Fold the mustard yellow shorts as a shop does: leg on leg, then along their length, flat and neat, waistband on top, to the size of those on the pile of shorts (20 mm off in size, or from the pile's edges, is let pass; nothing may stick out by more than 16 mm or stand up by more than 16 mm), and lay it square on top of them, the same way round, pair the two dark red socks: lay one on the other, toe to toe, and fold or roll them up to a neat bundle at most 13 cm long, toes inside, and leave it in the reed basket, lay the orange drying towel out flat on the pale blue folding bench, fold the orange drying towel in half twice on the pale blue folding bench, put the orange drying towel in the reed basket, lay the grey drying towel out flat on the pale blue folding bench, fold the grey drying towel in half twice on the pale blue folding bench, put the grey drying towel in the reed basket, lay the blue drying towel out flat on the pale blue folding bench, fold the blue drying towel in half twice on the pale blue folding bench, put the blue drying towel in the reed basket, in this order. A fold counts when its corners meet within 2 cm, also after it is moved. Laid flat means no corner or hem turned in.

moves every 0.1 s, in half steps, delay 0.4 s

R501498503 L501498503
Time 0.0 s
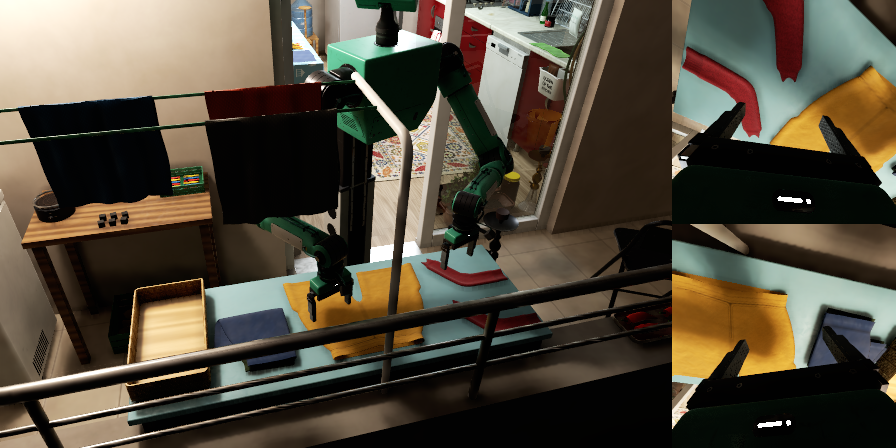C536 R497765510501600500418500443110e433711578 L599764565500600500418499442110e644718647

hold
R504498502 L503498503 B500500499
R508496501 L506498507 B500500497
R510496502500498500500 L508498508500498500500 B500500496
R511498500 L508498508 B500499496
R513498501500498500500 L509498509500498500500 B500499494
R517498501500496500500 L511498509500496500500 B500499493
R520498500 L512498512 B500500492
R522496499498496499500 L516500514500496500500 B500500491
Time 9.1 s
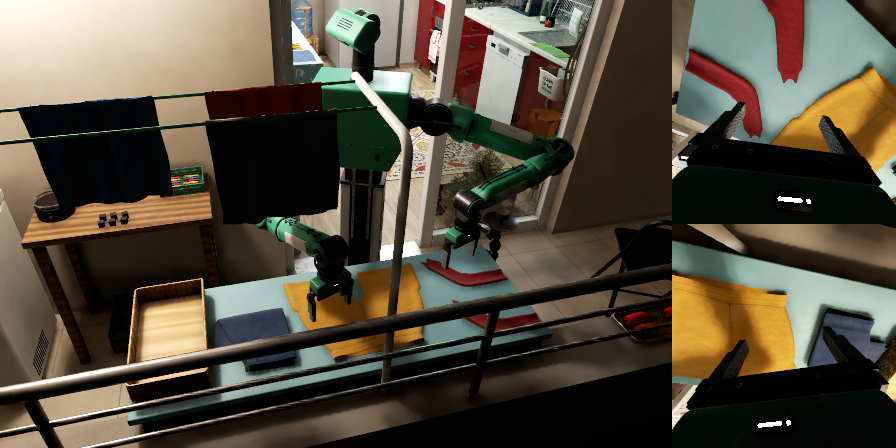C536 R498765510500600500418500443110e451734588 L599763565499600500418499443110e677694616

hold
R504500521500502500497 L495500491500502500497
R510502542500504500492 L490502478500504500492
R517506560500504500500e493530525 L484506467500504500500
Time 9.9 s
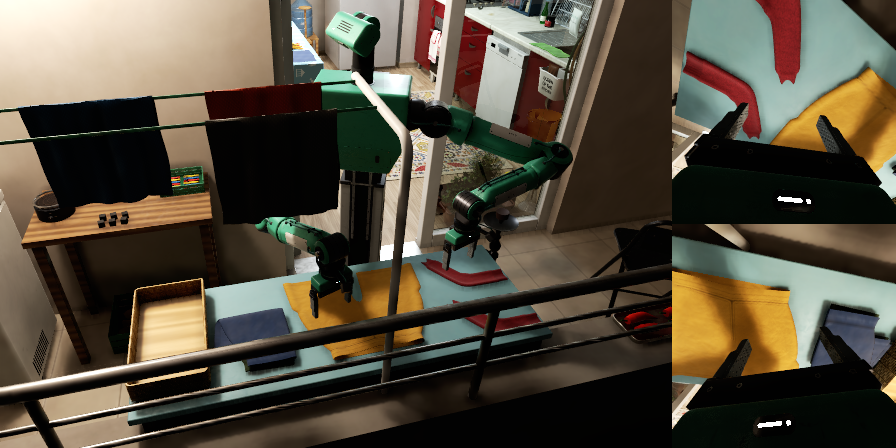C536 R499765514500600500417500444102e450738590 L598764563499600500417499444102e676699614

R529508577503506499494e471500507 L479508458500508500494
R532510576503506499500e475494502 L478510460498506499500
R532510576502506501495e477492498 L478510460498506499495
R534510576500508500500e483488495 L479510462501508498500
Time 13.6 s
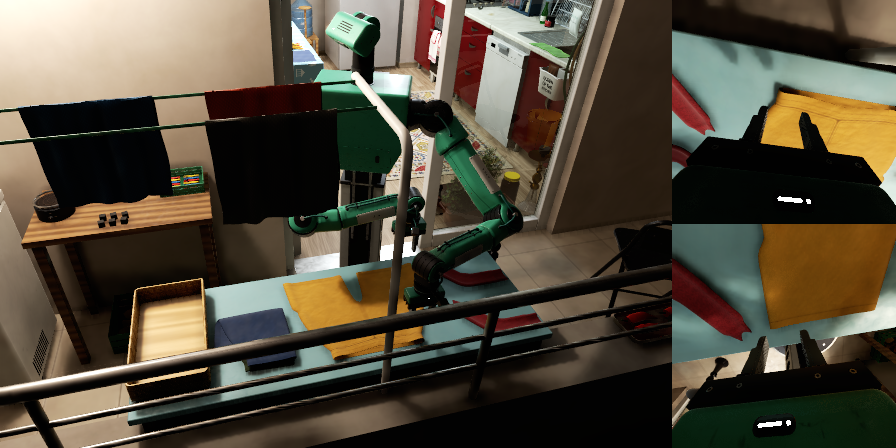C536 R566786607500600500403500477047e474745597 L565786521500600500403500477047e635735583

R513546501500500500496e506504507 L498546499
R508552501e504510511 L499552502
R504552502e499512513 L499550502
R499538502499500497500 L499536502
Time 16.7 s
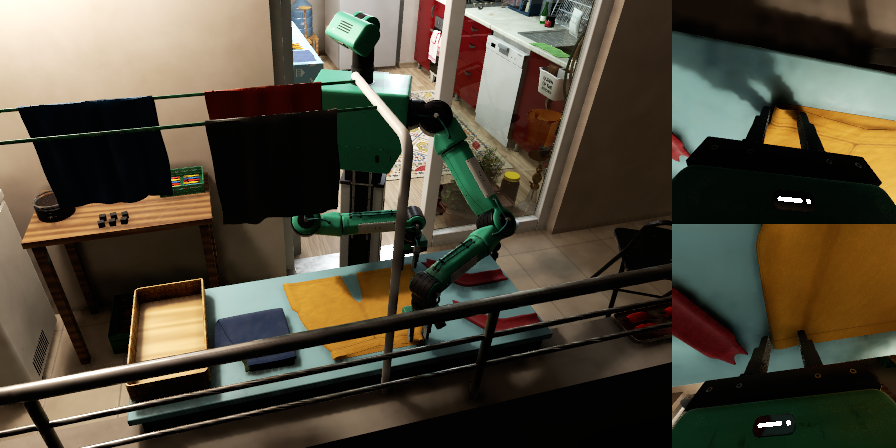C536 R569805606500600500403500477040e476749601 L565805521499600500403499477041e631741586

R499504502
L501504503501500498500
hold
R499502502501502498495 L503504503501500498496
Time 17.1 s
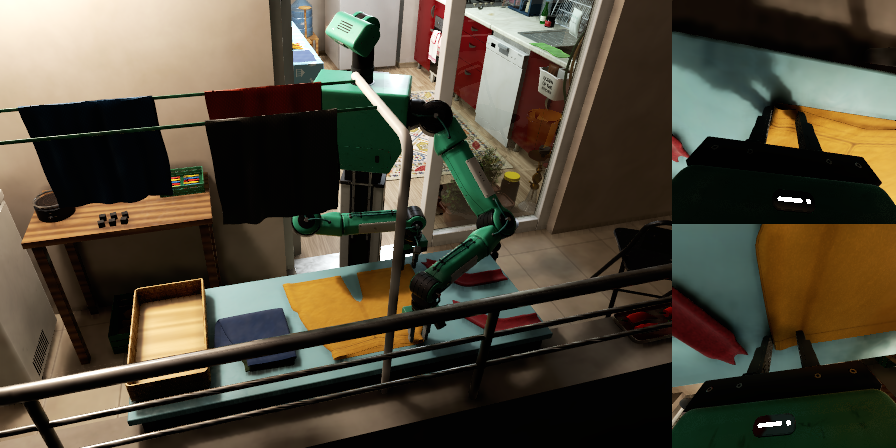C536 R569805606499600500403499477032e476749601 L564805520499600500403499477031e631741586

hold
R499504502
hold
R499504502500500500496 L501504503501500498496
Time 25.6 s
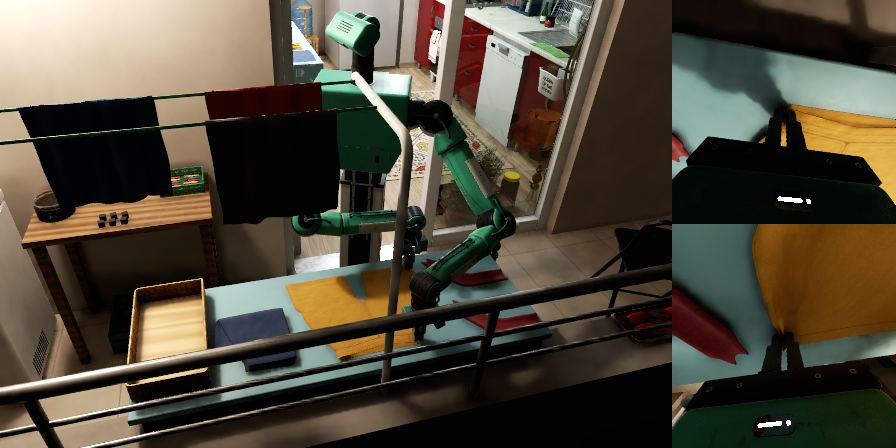C536 R569805606500600500403500477008e476749601 L564805521500600499403499478008e631741586

R483450499501502492500 L489470500500498491500
R481450498502500495500 L489470500501500494500
R477452497502500495490 L487472499501500494500
R471456496502500495500 L486474498499500493500
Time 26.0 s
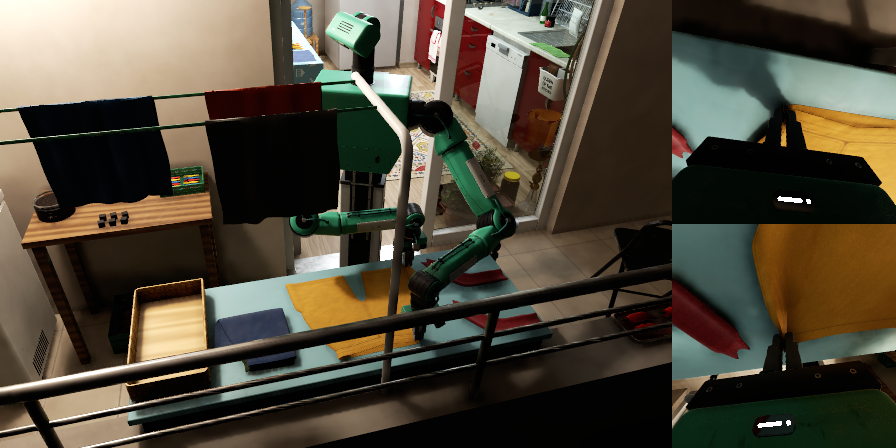C536 R568799606503600501403503477006e472749600 L564803520503600500403503477007e630740584

R468458494501500494500e463488486 L482476496499500493500
R466462494501500494500e461488485 L479478497501500494500
R464464493502500495500 L479478497501500494500
R463466495502500495500 L479480497501500494500
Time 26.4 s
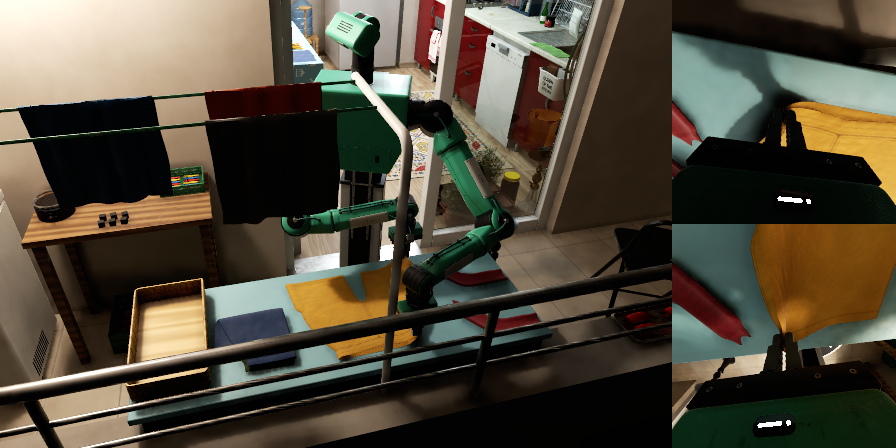C536 R565790605508600502403508477004e468748598 L562797520507600501403507477008e628740581

R459468493501500494500 L477480497499500493500
R458470492500500496500 L476482496498500495500
R458472492502500496500 L476484496500500496500
R457476494502500495500 L477484497501498494500
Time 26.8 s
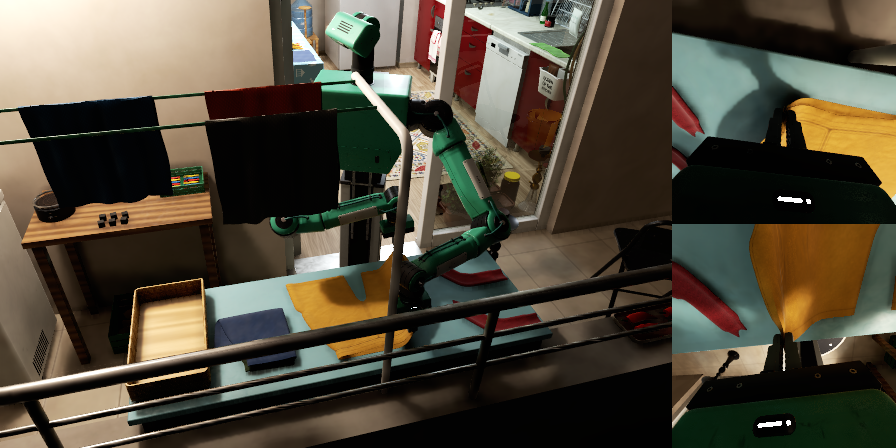C536 R557782603513599503403513477004e459746596 L558793519512599500404512477008e624739578

R454478490502500495500 L476484496
R451480491502500496500 L474486495500500496500
R453482492500500496500 L474488495499500493500
R453484492501500494500 L473488497
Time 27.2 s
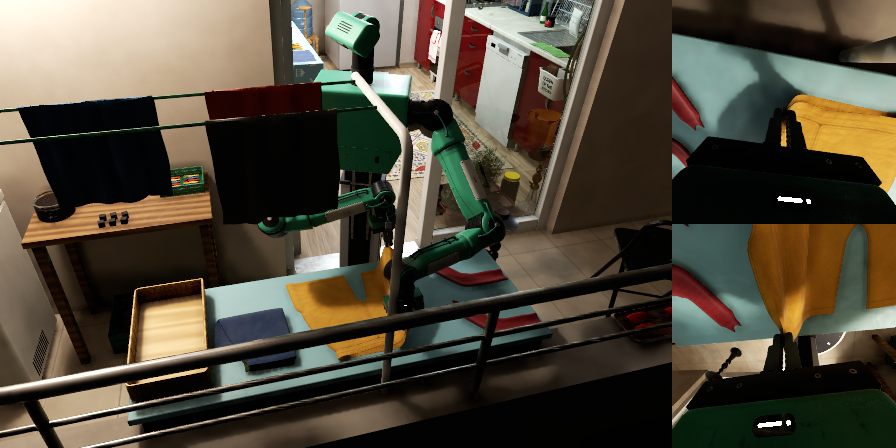C536 R548775601516599504404517478004e449744595 L553789518516599500404516477008e619739574

R451484491502500495500 L473490497500500496500
R452488490502500496500 L474492495501500494500
R452490490502500496500e440482513 L472492494498500495500
R449492491502500495500e438482516 L472492494498500495500
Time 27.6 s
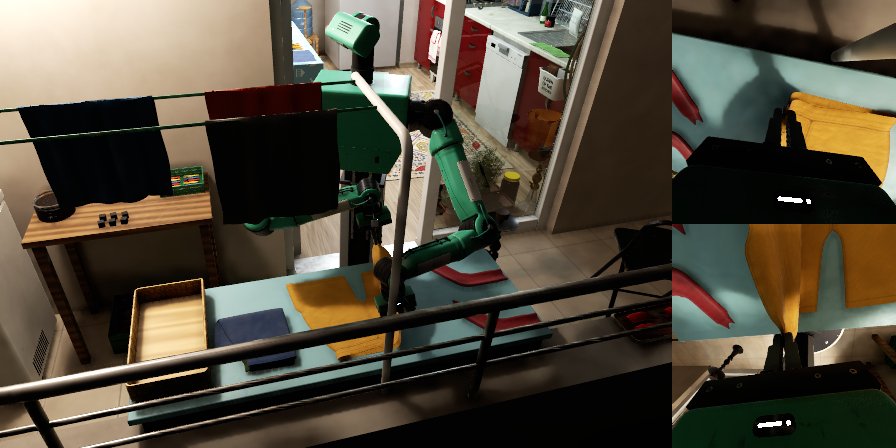C536 R537770599521598505405522478004e434742597 L547786516521598500405520476008e611738570

R449494491502500495500e438484521 L473494497500500496500
R449494491500500496500 L473496497500500496500
R451498491500500496500 L474496495500500496500
R451500491502500495500 L474498495500500496500
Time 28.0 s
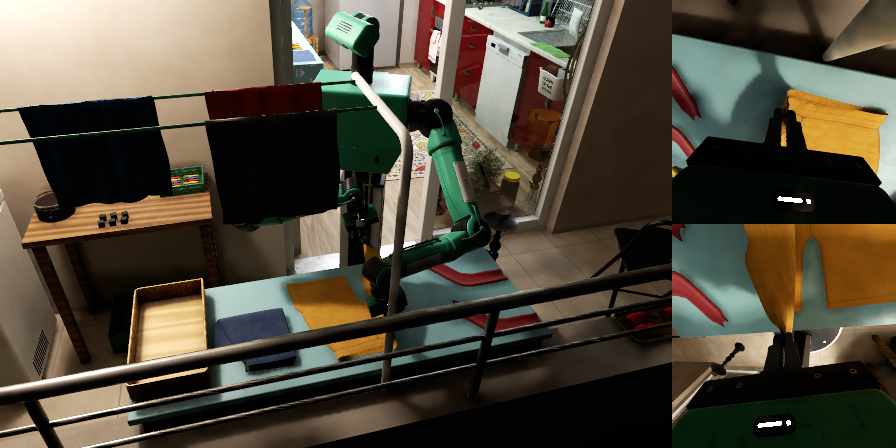C536 R527768596524597506406525478004e425740599 L542785515524597500406524476008e606737568

R451502491502500495500 L474498495500500496500
R451504491502500496500 L474500495498500495500
R452506490502500496500 L474500495498500495500
R452506490502500495500 L474500495500500496500
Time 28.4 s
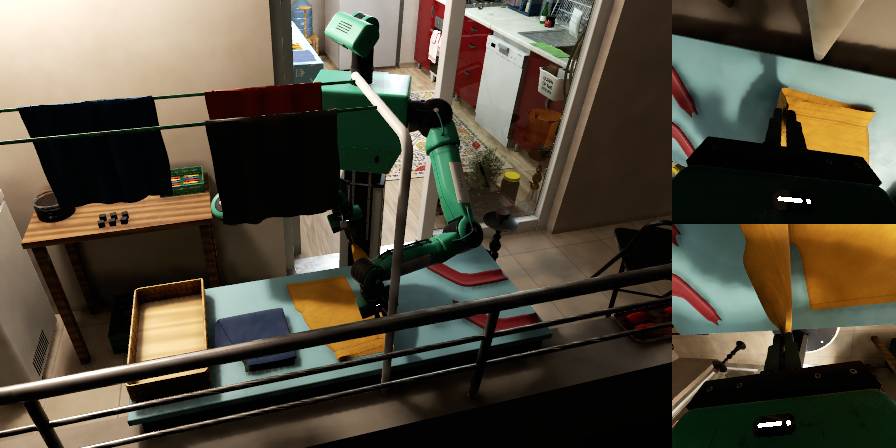C536 R516767594528596507407528478004e412736604 L536784514528596500407527476008e599737566

R454508490501500494500 L476502496500500496500
R454510490501500494500 L476504496500500496500
R454514490 L476504496500500496500e463488490
R456516491502500496500 L476506496498500495500e463488490
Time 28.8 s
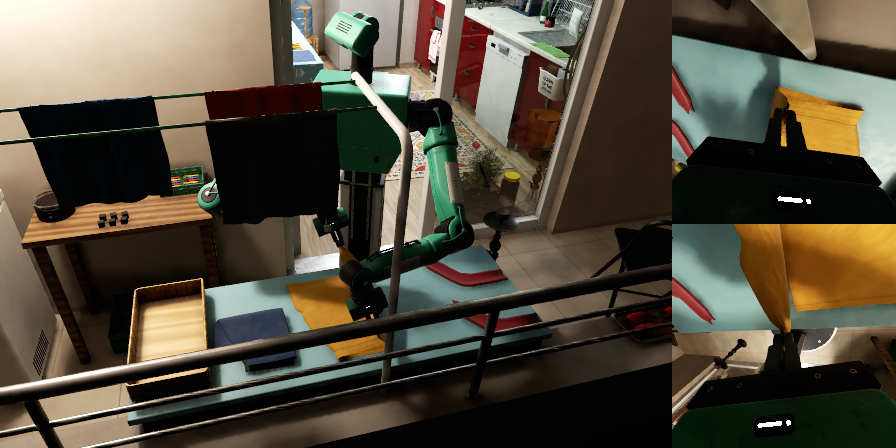C536 R505768591531595508408532478004e400733612 L530785512532595500408531475008e591736564

R458518492502500495500 L478508495498500495500
R458520492501502494500 L477510497500500496500
R458522492501502494500 L478510495500498496500
R459524493502500495500 L480510496500498496500
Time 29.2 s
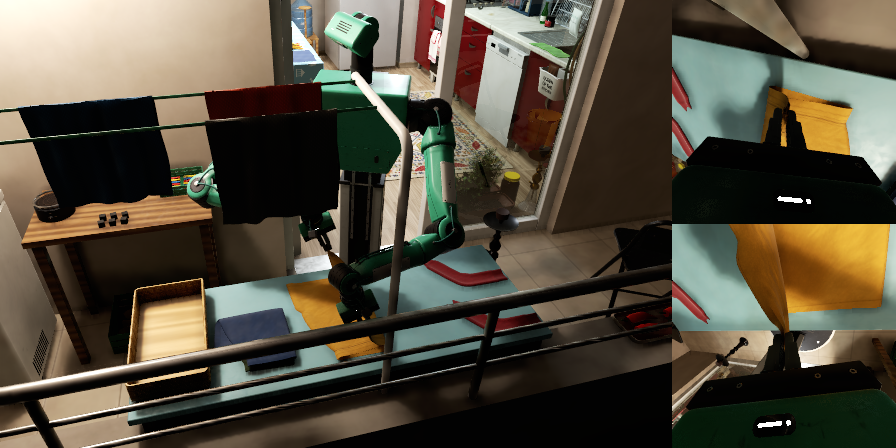C536 R494771588535593509409536479004e390729621 L524786511535594500409534475008e584734562

R462528492502500495500 L479512497501500494500
R466530494502500495500 L482514496499500493500
R468534494501500494500 L482516496498500495500
R468534492501500494500 L484518497498500495500
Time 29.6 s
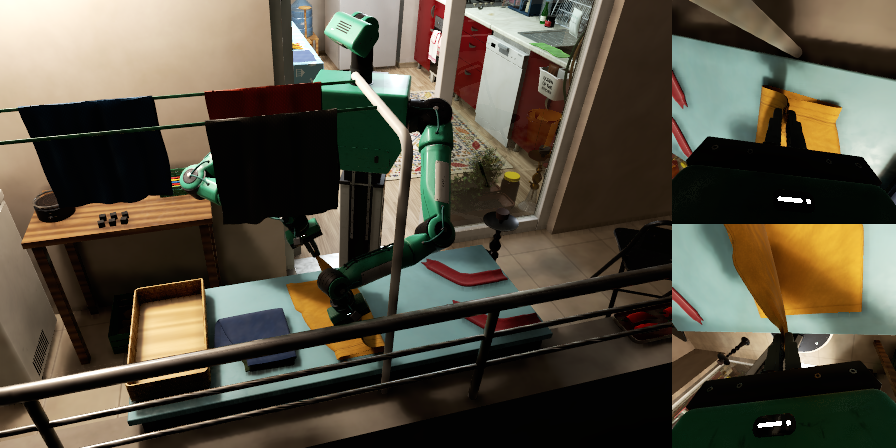C536 R484776586539592509411540480004e383726629 L519788510539592500411538475008e576733561

R472536494502500495500 L488518497500500496500
R476538496502500496500 L490518498500500496500
R484530497502500496500 L492514499500500496500
R491518500 L497508501499500497500
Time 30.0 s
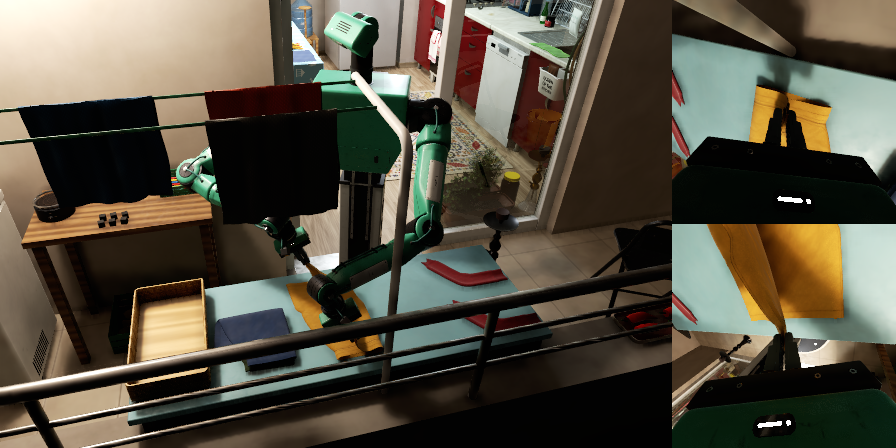C536 R476783584543589510413545480004e379724636 L514792508543590500413542474008e567731562

hold
L504500502
R502498501500500500500
hold
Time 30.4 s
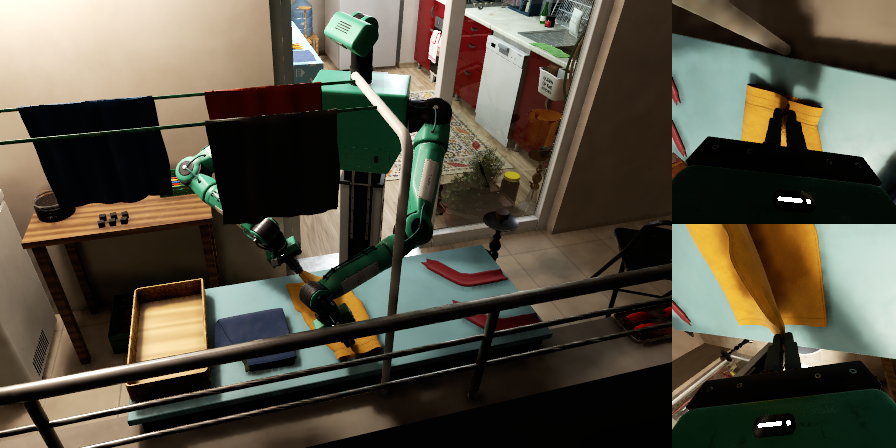C536 R470791583547588512415548480004e378724640 L511796508547588501415545474008e560730563

hold
hold
L504498502
L506498501
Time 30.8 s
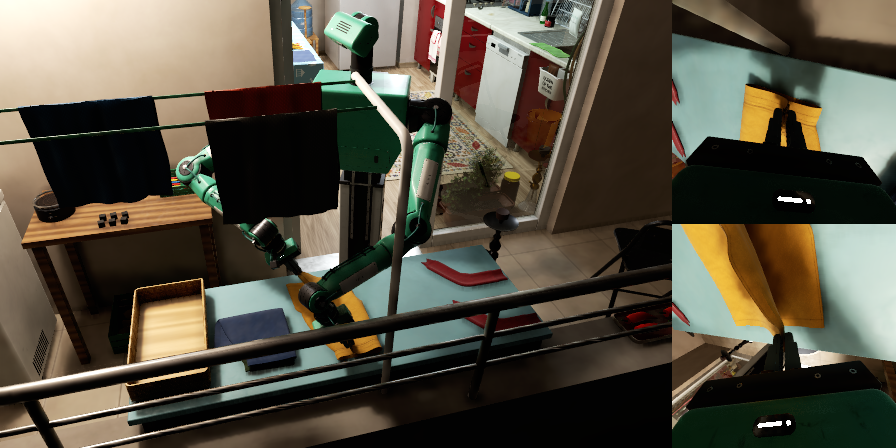C536 R470792583547587512415548480004e378725640 L511796508547588500415545474008e559730563

hold
hold
hold
R501504503 L499500502
R497510501501500498500 L497504501499500497500
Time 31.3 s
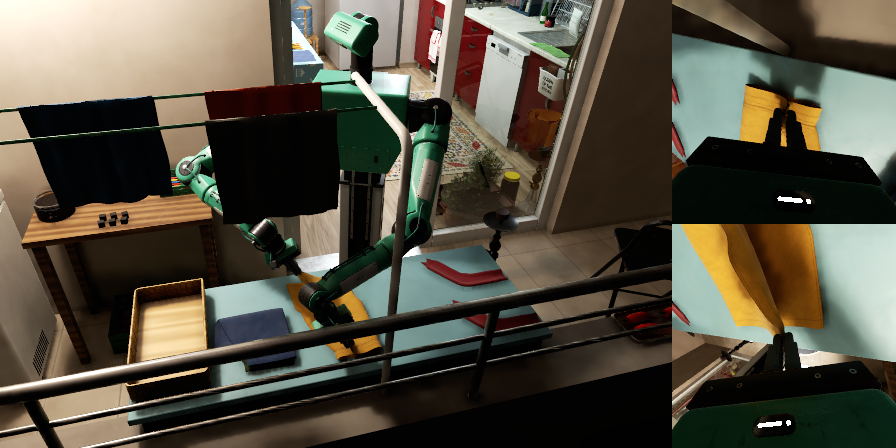C536 R469792583547587512415549480004e378725640 L511796508547588500415545474008e559730563

R496514500500500496500 L497506501
R494518499 L495506502500500496500
R494522499501500498500 L495508502
R494522499502500496500 L494508499499500497500
R494520499 L494508499499500497500
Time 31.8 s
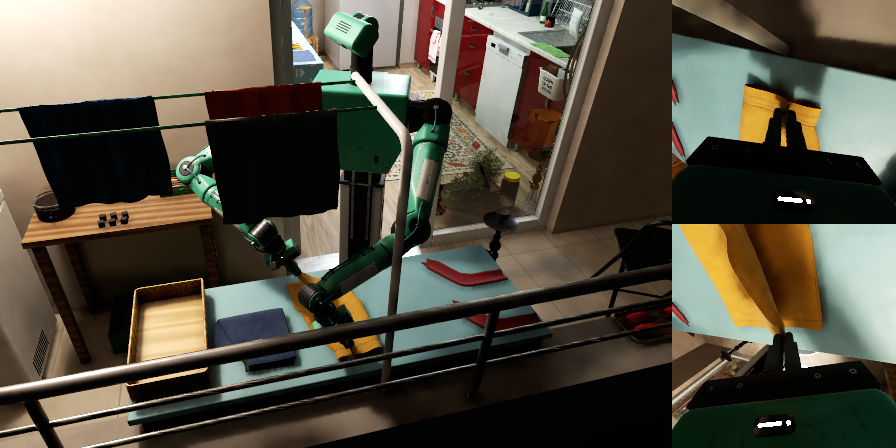C536 R469793583548587512415549481004e378725640 L511797507548588500415546474008e558730563

R492520499499500497500 L495508502500502496500
R496514500 L497506503
R497508501501500498500 L497502501498500499500
hold
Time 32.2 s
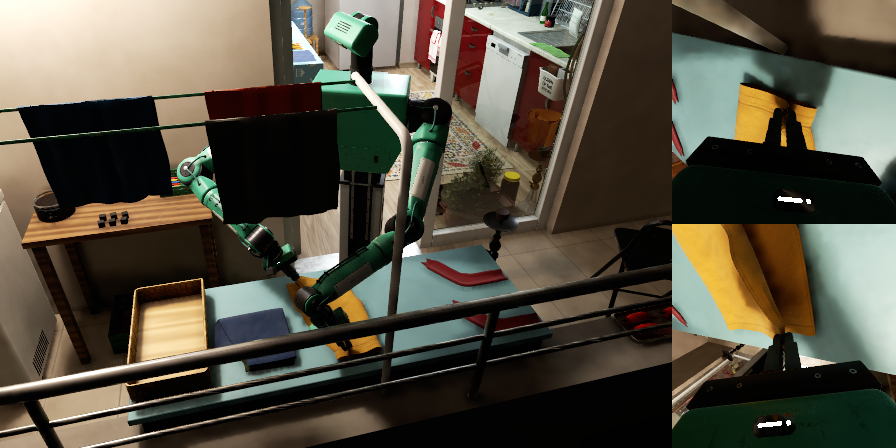C536 R467798582550586512417552481004e378726642 L509799507550587500417548473008e553729564

hold
L503498503
hold
hold
